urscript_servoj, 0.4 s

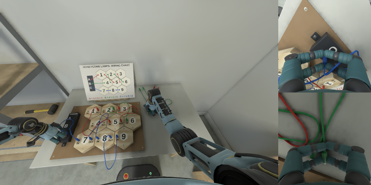R joints 28 -4 -14 64 4 -92 162, 517 -133 -5, -1 1 -100, -84 -54 0, 0, tips 18 -3 107, 19 8 111, -19 10 108, -19 -11 108. L joints 77 92 -111 103 -91 49 54, 363 454 58, 11 -13 -99, 70 71 -2, 0, tips 19 5 109, 19 -7 109, -19 -9 110, -19 9 110. Torso joints 773. Base. Head -5 48. Camera 131 -3 671, 67 -6 -74, -9 -100 0
servoj([0.4849, -0.0658, -0.2450, 1.1234, 0.0698, -1.6117, 2.8251]) # right
rq_move(255) # right
set_thumb([0.018, -0.003, 0.107]) # right
set_index([0.019, 0.008, 0.111]) # right
set_middle([-0.019, 0.010, 0.108]) # right
set_ring([-0.019, -0.011, 0.108]) # right
servoj([1.3382, 1.6004, -1.9317, 1.7944, -1.5816, 0.8607, 0.9459]) # left
rq_move(255) # left
set_thumb([0.019, 0.005, 0.109]) # left
set_index([0.019, -0.007, 0.109]) # left
set_middle([-0.019, -0.009, 0.110]) # left
set_ring([-0.019, 0.009, 0.110]) # left
set_torso([0.773])
set_base([0.000, 0.000, 0.0000])
set_head([-0.0868, 0.8370])

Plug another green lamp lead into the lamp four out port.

servoj([0.4969, -0.0585, -0.2363, 1.0950, 0.0753, -1.5950, 2.8126]) # right
rq_move(195) # right
set_thumb([0.019, -0.023, 0.110]) # right
set_index([0.019, 0.020, 0.109]) # right
set_middle([-0.019, 0.021, 0.109]) # right
set_ring([-0.019, -0.023, 0.110]) # right
servoj([1.3403, 1.6024, -1.9289, 1.7974, -1.5819, 0.8643, 0.9460]) # left
set_thumb([0.019, 0.001, 0.106]) # left
set_index([0.019, 0.001, 0.104]) # left
set_middle([-0.019, 0.001, 0.103]) # left
set_ring([-0.019, 0.000, 0.103]) # left
